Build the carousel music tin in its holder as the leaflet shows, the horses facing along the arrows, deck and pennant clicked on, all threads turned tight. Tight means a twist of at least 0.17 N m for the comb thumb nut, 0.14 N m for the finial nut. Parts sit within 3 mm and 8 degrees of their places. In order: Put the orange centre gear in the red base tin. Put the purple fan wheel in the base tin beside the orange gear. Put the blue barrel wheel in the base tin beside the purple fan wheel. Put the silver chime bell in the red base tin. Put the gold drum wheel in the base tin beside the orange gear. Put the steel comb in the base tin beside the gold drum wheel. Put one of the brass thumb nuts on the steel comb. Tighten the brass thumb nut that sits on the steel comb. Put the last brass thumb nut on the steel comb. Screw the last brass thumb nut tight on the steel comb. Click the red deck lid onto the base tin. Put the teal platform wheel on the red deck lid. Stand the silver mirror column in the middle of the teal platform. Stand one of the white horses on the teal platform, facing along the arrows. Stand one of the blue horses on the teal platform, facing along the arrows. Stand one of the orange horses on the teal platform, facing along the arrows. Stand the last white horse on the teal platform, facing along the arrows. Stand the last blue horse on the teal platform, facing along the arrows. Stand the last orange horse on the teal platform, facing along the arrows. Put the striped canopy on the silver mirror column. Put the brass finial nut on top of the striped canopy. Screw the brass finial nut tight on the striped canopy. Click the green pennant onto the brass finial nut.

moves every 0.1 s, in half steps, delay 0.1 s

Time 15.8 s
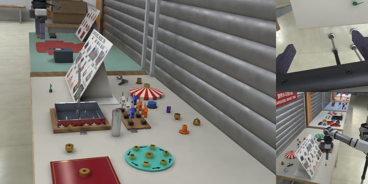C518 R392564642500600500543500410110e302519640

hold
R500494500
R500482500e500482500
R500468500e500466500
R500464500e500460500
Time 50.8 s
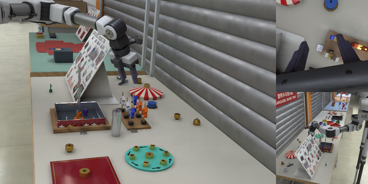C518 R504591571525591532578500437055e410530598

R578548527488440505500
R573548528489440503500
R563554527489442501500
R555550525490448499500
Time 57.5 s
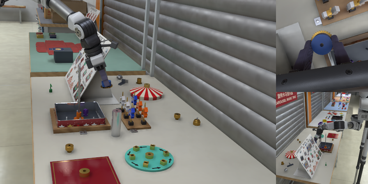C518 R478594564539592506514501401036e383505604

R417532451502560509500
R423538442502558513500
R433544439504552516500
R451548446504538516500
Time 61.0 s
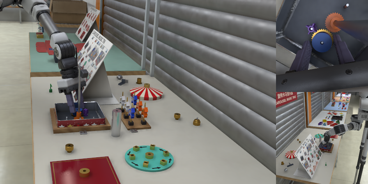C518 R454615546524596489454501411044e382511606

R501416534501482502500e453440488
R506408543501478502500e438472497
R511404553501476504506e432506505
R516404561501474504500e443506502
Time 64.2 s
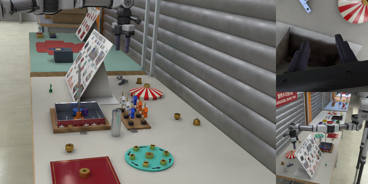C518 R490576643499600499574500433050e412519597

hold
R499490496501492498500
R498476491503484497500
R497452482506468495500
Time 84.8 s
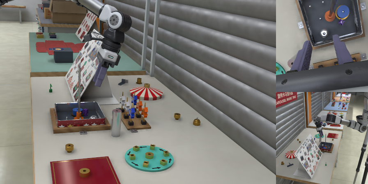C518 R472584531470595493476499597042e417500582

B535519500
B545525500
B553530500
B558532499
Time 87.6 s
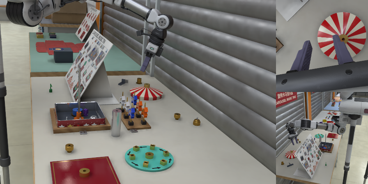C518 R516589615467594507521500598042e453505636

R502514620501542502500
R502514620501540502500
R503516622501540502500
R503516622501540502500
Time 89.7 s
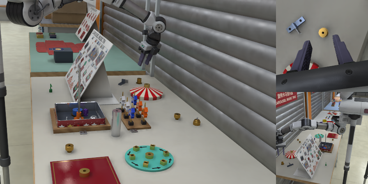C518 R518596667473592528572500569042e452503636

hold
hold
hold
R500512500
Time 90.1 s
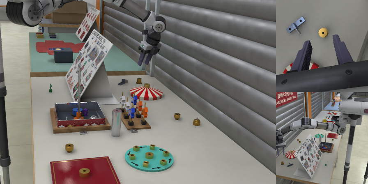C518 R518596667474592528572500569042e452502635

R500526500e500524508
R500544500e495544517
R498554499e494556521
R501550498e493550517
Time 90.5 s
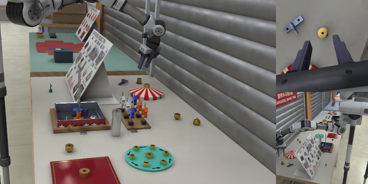C518 R518602667473592527572500569042e452507637

R500536500e499538510
R500518500e498520506
hold
hold
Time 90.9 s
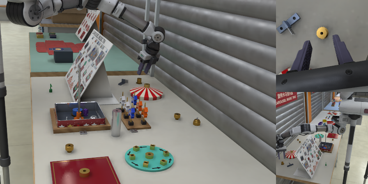C518 R517608667473592527572500569042e451515639

hold
R499508504
R496518507e494518507
R490532512e488534513
R486542512
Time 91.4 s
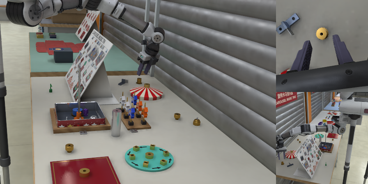C518 R517610667473592527572500569042e451516640

R485544514
R490538512
R493526508
R495516503
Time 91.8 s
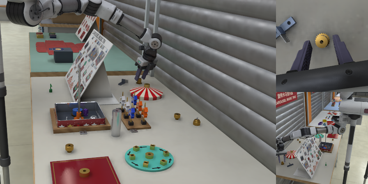C518 R514618670473592527572500569042e449522642

R498506501
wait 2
R500500500500500500460
R500500500500500500460
R500500500500500500460
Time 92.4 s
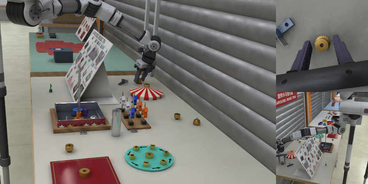C518 R514620670473592528572500569042e449524642

hold
R500500500500500500461
hold
hold
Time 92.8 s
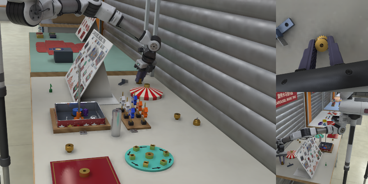C518 R514620670473592528572500569021e449524642

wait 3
R501490498
R501476496500502500500
R499452489500504500500
R496432480500508500500
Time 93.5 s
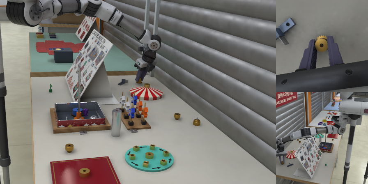C518 R514618670474592528573500569021e449522642

R495414467500514500500
R494404457500518500500
R493404446499520502500e466434502
R490406441499520502500e463448506
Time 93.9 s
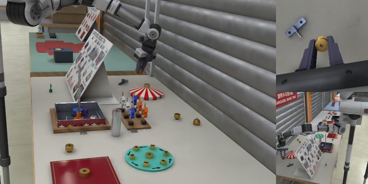C518 R513602664477592530578499562021e444509643

R492408437499520502500e462462508
R492408435500518500500e467470507
R493408433500516500500e471482508
R494410436500516500500e479476502
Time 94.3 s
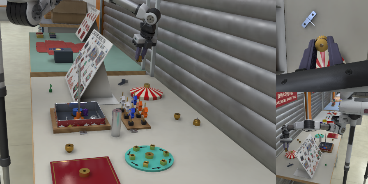C518 R512583652481592533586499551021e437500644

R494410436499514502500e484478499
R495410434499514502500e488480497
R493410433498514501500e492474491
R494410436500512500500e494460484
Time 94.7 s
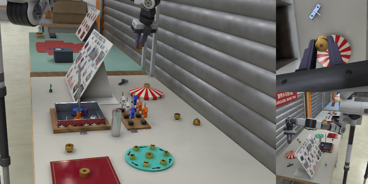C518 R510565639485593535591499542021e433496644

R494414438500512500500
R494422442500510500500
R495442455499508502500
R496460470499506502500
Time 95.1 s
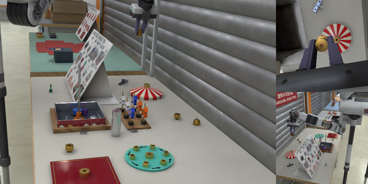C518 R509547626488593536594499533021e432488641

R498482485
hold
hold
hold
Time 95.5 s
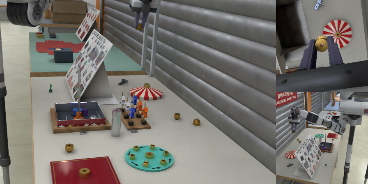C518 R508542622488593536595500531021e432485639

B497498500
B489494500
B477488500
R497496497 B465481500
B455475500
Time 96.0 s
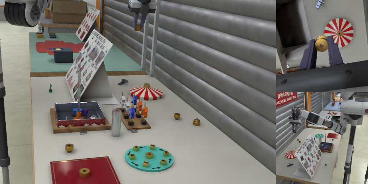C518 R506543619488593535595500531021e429485636

B448471500
B443469500
B440468500
B440468500
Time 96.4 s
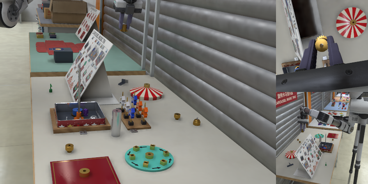C518 R490542603488593536595500531021e413485620

B444469501
B451473501
B459478500
B469484500
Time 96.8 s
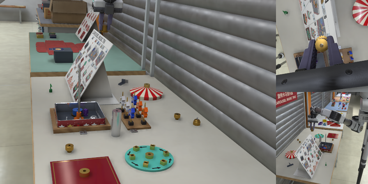C518 R471542584489593536595500531021e395485602

B481489500
hold
hold
hold
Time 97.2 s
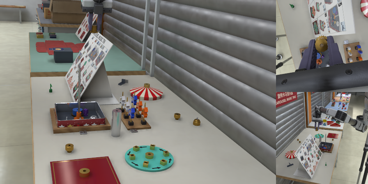C518 R463542577489593536595500531021e388485594

hold
hold
hold
hold
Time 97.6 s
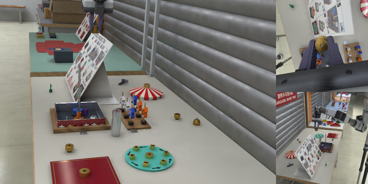C518 R464542578488593536595500531021e388485595

hold
hold
R503510489
R509522476498502499500
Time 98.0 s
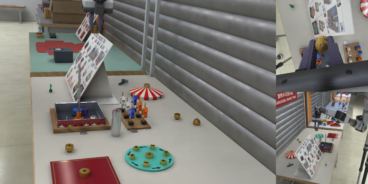C518 R464542578488593536595500531021e388485595

R516542455498504499500
R518556439496506499500
R520570425496510499500
R520576420494512498500
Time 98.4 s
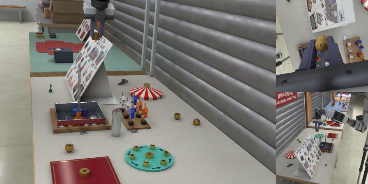C518 R467549570490593535596500529021e393488594

R518580418494512498500
R513582420494514498500
R507582421494516498500
R501582421496518499500
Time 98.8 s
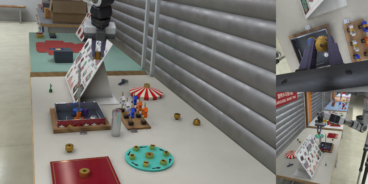C518 R470565553493594533598500521021e404496591

R492580422498518499500
R485580425500520500500
R475580430504522499500
R468582438506524500500
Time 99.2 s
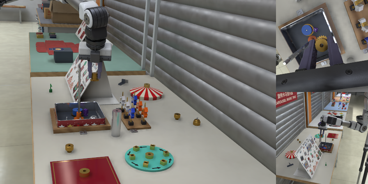C518 R469582538498595532600500508021e413504587

R461586455506524500500
R460586473506522500500
R466578488504518499500
R476566497502512499500
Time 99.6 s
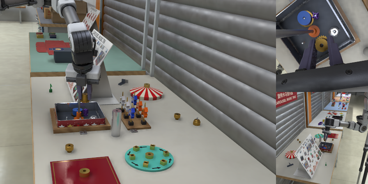C518 R462599528504593537600500492021e420511582

R487548500500506500500
R496528501
R500512500
hold
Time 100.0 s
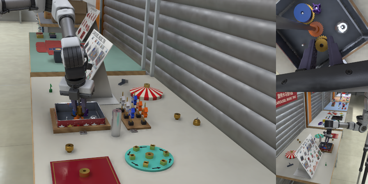C518 R459610528506593537599499486021e422516581

hold
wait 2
R502500501
R502504501
R502510501
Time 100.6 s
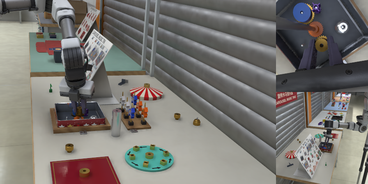C518 R459610528506593537599499486021e422516581

R501514502
R501520502
R500526500
R499528498
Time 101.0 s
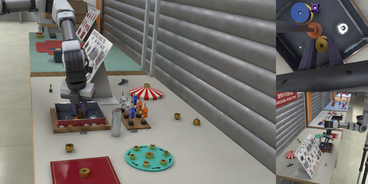C518 R459613528506593537599499486021e422518581

R500524500
R500516500
R500510500
hold
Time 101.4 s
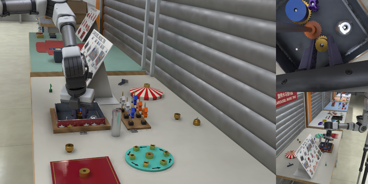C518 R459618528506593537599499486021e423521580

hold
hold
R500502500500498500510
R500502500500500500509
R500502500500500500500
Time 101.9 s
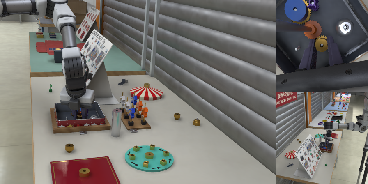C518 R459618528506592538599499486021e423521580

hold
hold
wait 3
R499490496
R498480493
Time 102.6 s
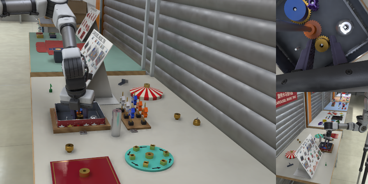C518 R459618528506592538599499486030e424521580

R495466488500508500500
R492456485498516499500e493474504
R486450485498532499500e483466514
R479454492498548501494
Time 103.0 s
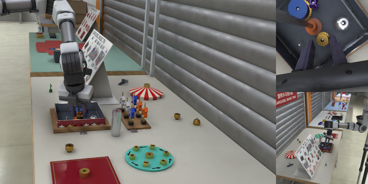C518 R458612526508593537598499481030e423518580

R475464499497558503500
R474472505495562503500
R472480510495564503500
R472484517495566503500
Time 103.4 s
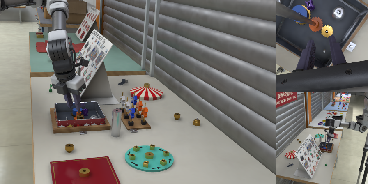C518 R454604525519593530585499447024e416510586

R472488523496564505500
R473490527496564505500e421472547
R474492532498564506500e413496555
R475492534498564506500e407504554
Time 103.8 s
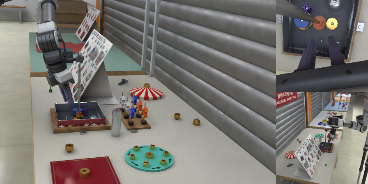C518 R449601529528595517553499415024e403503594

R476492537498564506500e401512552
R476494537498558506500e409504538
R481496530499546504500e430496523
R487498521501530502500
